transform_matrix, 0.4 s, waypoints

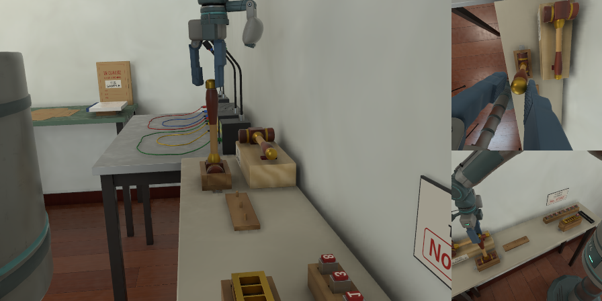R 716 -1 1077, -1 -1 -100, 21 -98 0, 38. Base. Camera -140 -510 1155, 84 48 -24, 49 -87 -3
matrix: 0.978 0.209 -0.006 0.716 0.209 -0.978 -0.006 -0.001 -0.007 0.005 -1.000 1.077; gripper: 0.038
base: 0.000 0.000 0.000

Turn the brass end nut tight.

matrix: 0.794 0.607 -0.006 0.723 0.608 -0.794 0.003 0.000 -0.002 -0.006 -1.000 1.076; gripper: 0.036
